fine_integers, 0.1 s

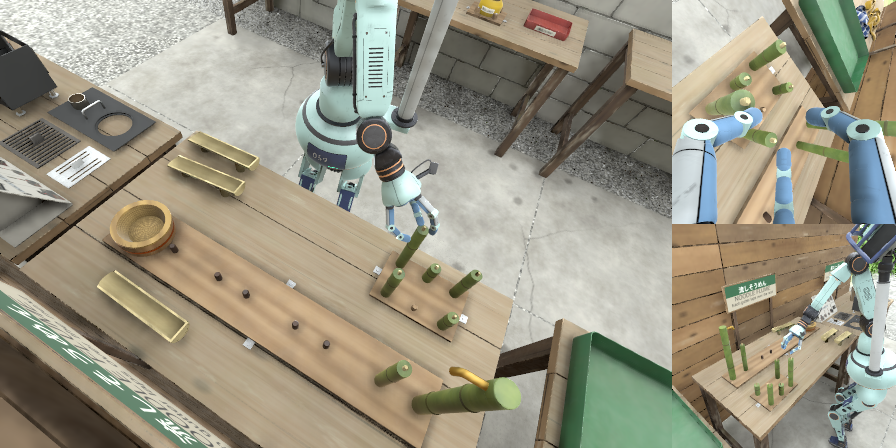R 369 335 269, 27 69 -68, 93 0 37, 53, tips 0 -35 147, 30 17 147, -30 17 147. Base. Camera 828 215 891, -53 -9 -84, -34 94 11
36917,33479,26871,-17245,-20182,-11016,5338,0,-3459,14666,2990,1744,14660,-3025,1732,14657,0,0,0

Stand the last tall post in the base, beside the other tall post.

33468,33258,25071,-16722,-20457,-10878,5345,0,-3467,14665,2995,1757,14654,-3058,1704,14648,-4,1,-1
